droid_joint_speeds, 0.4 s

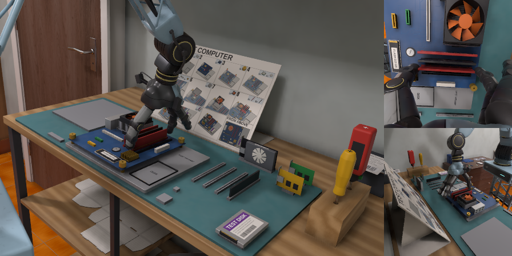R joints -26 25 -9 115 26 43 -16, 595 245 70, -6 23 -97, 97 23 0, 133, tips 0 -80 176, 30 122 159, 0 76 178, -30 123 159. Torso joints 464. Base. Camera 79 -598 514, 57 72 -39, 80 -59 8

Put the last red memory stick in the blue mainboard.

[-0.01, -0.02, 0.00, 0.00, -0.01, 0.01, 0.01, 0.06, 0.000, -0.012, 0.000, 0.000, 0.000, 0.000, 0.000, 0.013, 0.000, 0.000, 0.000, 0.000, 0.001, 0.000, 0.000, 0.000]
